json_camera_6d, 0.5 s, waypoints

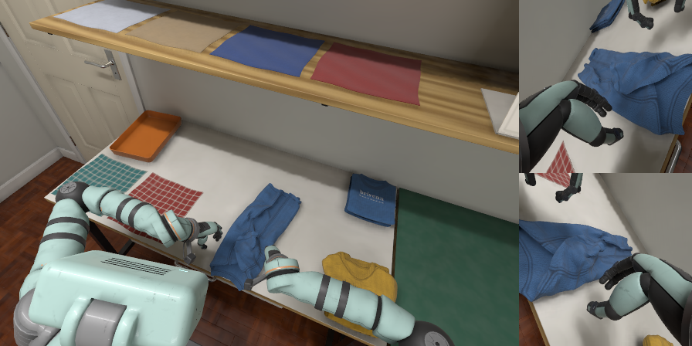R 28 274 779, -5 67 74, -3 -74 67, 32, tips 13 17 104, 17 61 105, 3 61 105. L -152 215 823, -5 67 74, -72 49 -49, 30, tips 13 -18 104, 17 -61 105, 4 -61 105. Base. Camera 1641, 5 -67 -74
{"right": {"position": [0.028, 0.274, 0.779], "rotation": [-0.998, -0.011, -0.056, -0.030, -0.742, 0.670], "gripper": 0.032, "thumb": [0.013, 0.017, 0.104], "index": [0.017, 0.061, 0.105], "middle": [0.003, 0.061, 0.105]}, "left": {"position": [-0.152, 0.215, 0.823], "rotation": [0.690, 0.555, -0.465, -0.723, 0.487, -0.491], "gripper": 0.030, "thumb": [0.013, -0.018, 0.104], "index": [0.017, -0.061, 0.105], "middle": [0.004, -0.061, 0.105]}, "base": [0.000, 0.000, 0.000]}

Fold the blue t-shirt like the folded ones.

{"right": {"position": [-0.031, 0.324, 0.799], "rotation": [-0.997, -0.073, 0.002, 0.058, -0.779, 0.625], "gripper": 0.044, "thumb": [0.013, 0.011, 0.104], "index": [0.017, 0.067, 0.105], "middle": [0.003, 0.067, 0.105]}, "left": {"position": [-0.141, 0.281, 0.832], "rotation": [0.654, 0.578, -0.488, -0.756, 0.503, -0.419], "gripper": 0.036, "thumb": [0.013, -0.015, 0.104], "index": [0.017, -0.064, 0.105], "middle": [0.004, -0.064, 0.105]}, "base": [0.000, 0.000, 0.000]}
